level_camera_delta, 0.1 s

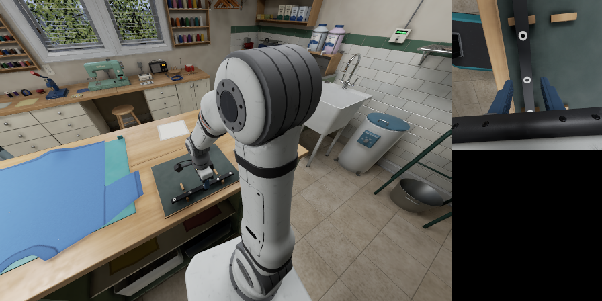R -96 564 397, 0 100 0, -51 0 86, 42. Base. Camera 1531, 0 68 73, 100 0 0

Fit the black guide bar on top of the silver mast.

R499524500499500500500 B500500500
